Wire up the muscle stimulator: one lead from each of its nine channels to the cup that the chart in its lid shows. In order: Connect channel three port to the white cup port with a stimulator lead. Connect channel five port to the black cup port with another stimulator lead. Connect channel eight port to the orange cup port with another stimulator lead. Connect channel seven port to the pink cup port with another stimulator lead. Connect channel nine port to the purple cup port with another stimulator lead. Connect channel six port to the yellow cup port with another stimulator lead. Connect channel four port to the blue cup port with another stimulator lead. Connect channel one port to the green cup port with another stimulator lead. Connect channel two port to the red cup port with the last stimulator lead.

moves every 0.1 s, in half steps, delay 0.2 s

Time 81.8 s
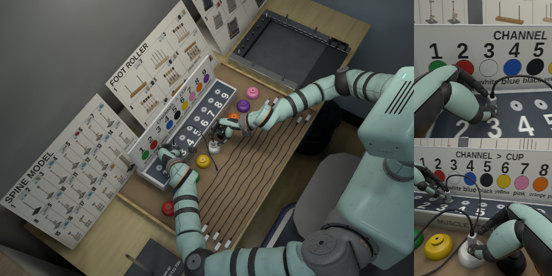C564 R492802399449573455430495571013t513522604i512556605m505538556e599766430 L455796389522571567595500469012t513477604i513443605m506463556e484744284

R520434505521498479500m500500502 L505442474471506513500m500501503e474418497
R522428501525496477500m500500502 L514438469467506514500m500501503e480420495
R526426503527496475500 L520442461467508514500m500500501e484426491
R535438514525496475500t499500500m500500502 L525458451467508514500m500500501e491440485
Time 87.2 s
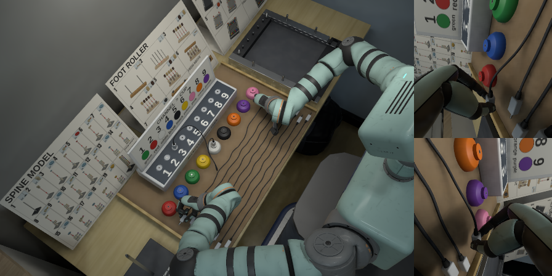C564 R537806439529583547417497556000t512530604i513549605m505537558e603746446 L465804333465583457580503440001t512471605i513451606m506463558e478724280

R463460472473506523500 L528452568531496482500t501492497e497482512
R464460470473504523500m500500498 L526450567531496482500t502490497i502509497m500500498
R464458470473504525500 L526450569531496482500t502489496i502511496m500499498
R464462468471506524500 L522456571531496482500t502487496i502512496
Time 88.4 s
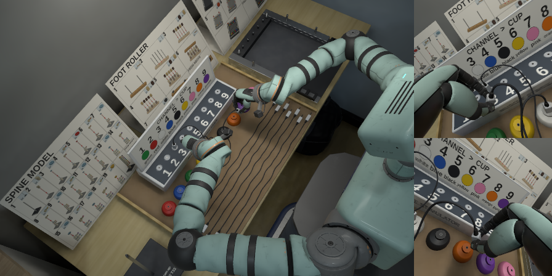C564 R510785417479597484427495569001t512530604i513549605m506538552e601743447 L474780384508597524589504454000t511470604i516452605m506462553e478720291

R471514480473506525500 L482498575533494482500
R482526491473504525500 L483512557533494482500
R494530502473504525500 L484528537533496484500
R500526504477504521500 L487530517529496487500
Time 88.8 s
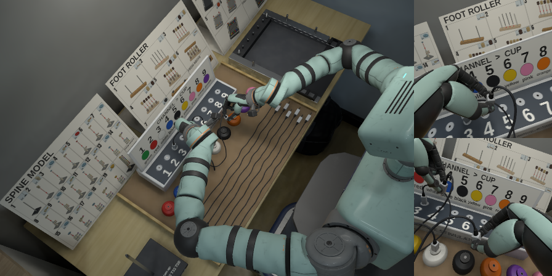C564 R501785411462586466431498572001t512530604i513549605m506538552e601750443 L471779403520586547591502458000t511470604i516452605m506462553e480727299

R502520502483504515500 L492524502520496491500t506484494
R502510500491502510500 L496514496512496495500
Lt506486495i500513495
Rt504517494 Lt505491497i499508497
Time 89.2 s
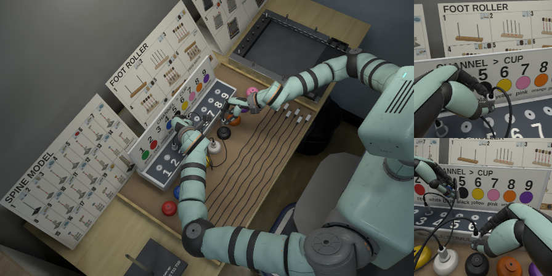C564 R499791411449572453433501574001t512530604i513549605m506538552e608758440 L468784409528572563592500460000t511470604i516452605m506462553e483738299

Lt504493498i499507498
L502498498i500507498
Lt500492498
Lm500500501
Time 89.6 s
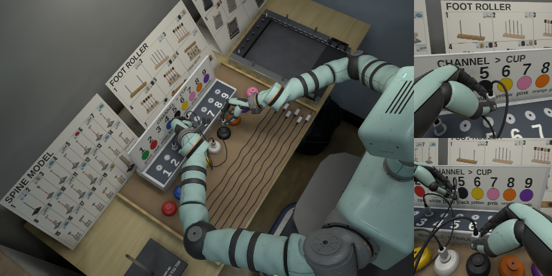C564 R499791411447570453433500574001t513530604i513549605m506538552e608758440 L468785409527571565592500461001t515471604i514451605m506462553e484739299

R502502498 L502502498
R502516498500500502500 L502518496500500502500
R502528498502500504500 L502530496498500504500
R502528498504502504500e501516488 L502530496498500504500
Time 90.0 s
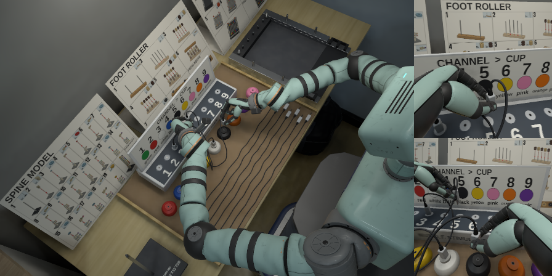C564 R499792411447571453433500574001t514530604i513549605m506538552e608759439 L468786409527571565592500461001t515470605i513450606m506462553e484740299

R502520498e500510492 L504522496498500504500t499492497i501509497
R502510498502500502500 L502510498
L502500498
hold
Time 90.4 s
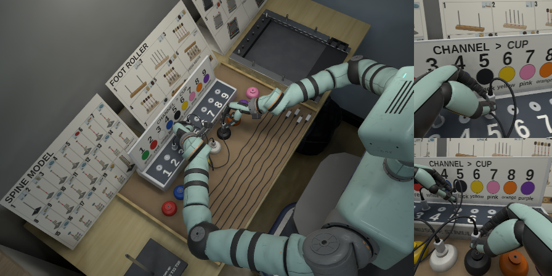C564 R499798411445570454434497575001t514530604i513549605m506538552e609762437 L468792409526573564592502461001t515470605i513450606m506462554e486744300

hold
R500498498502500502500 L500498498502500504500
R500500498506500504500 L500498498506500508500
R502502498t501517494 L502498498506500508500
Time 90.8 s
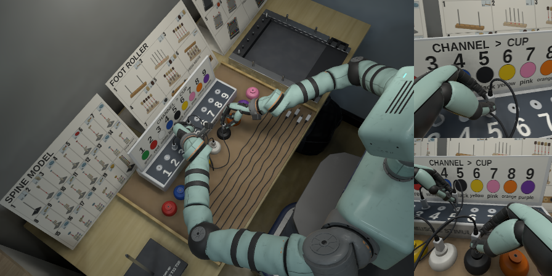C564 R499798411445570454434497575001t514530604i513549605m506538552e610762437 L468793409525573564592502461001t513470604i513450606m506462554e486744300

R502502498504500502500 L502500498e502504502
R502504498 L502504500502500502500
R502508500 L502508498
R502508500 L502508498
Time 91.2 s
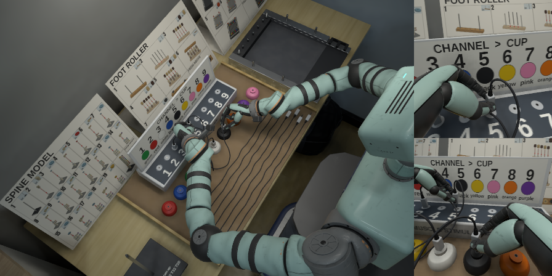C564 R499799411443570456434493574001t513530605i513549605m506538552e610764435 L468793409522572566592508461001t513470604i513450606m506462554e487747299

R500506498 L502506498
R500504498 L502504498
L500502498t500491498
Lt500490497i502511496
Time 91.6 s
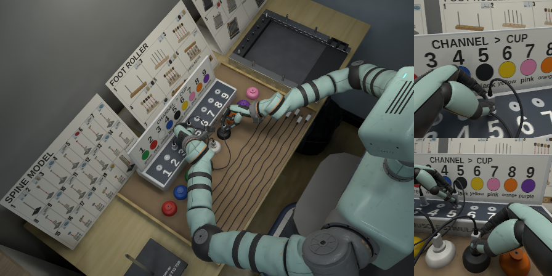C564 R499801411443570457434492574001t513530605i513549605m506538552e611765434 L468795409521572566592508461001t513470604i513450606m506462554e488748299

Lt500488496i502512495m500500499
Rt502520492i504480492 L500500500498500500500t501484494i503516494
R500502498t502526488i505475488 L502502500496500502500t502477490i504523489
R500506498502500502500i505474487 L502504500t503474488i505526487
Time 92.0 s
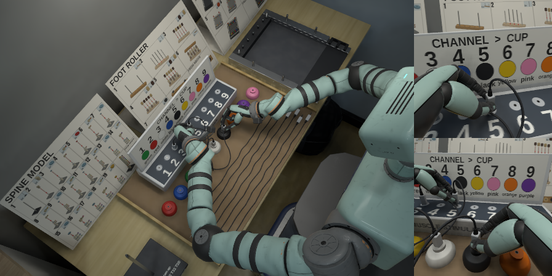C564 R499801411443570457434492574001t514530605i513549605m506538552e611765434 L468795409521572566592508461001t513470604i513451605m506462553e488748299

R502510498t502527487 L500508500498500502500
R500512498502500500500 L500512498
R500514500 L502514498
R500518500t502526488 L502516500
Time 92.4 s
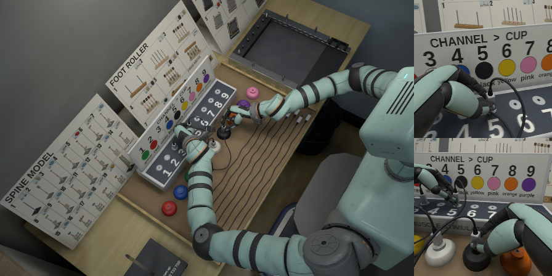C564 R500802411442569457434491574000t514531604i514549606m506538552e611766434 L468796409521573565592509461000t514469604i514451605m506462553e489748300

R500520498 L500518500
R500520498 L500520500
R500514498
hold
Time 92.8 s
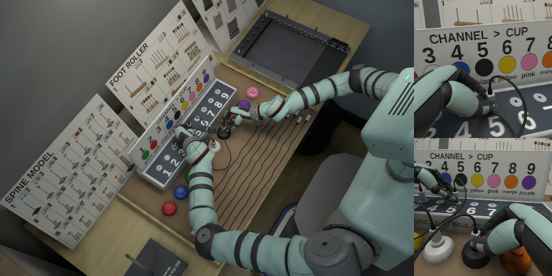C564 R500804411442570458434490574000t515531604i514549606m506538552e611767433 L468798409520573565592509461000t515469604i514451605m506462553e489749300

R498504498 L502504500
R498496498 L502494500
R500496498 L502494500
hold
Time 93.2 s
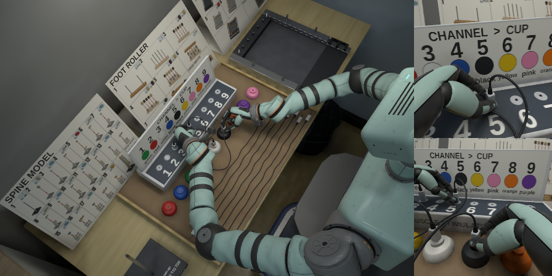C564 R500804411442570458434490574000t516531604i514549606m506538552e611767433 L468799409520573565592509461000t515469604i514451605m506462553e490750301

hold
R500496498t501514495i502486495 L502496498t501477490i504523489m500500501
Rt501500500i500499500 L502494498t500489496i502512495m500500502
R500496498t500499500i500501500 Lt499504499i500498499m500501505
Rt500499500i500501500 L502494498t498509500i499493500m499501508
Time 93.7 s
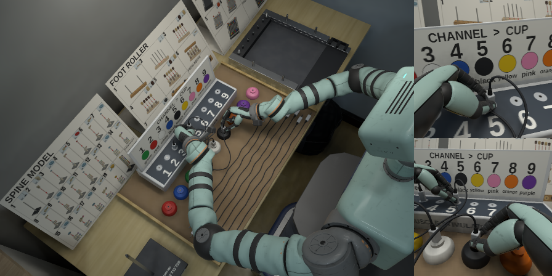C564 R500804411443570457434491574000t515531604i514549606m506538552e611767433 L468798409520574565592509461000t514469604i514451605m506462553e489749300

R502494498t500499499i500502499 Lt498509500i499492500
Rt500498500i500502500 L500492496t499508501
R506492500t499493499i499507499m500499504 L498490492t500503500i500498500m500500502
R512488507t499493500 L497486484498500500500
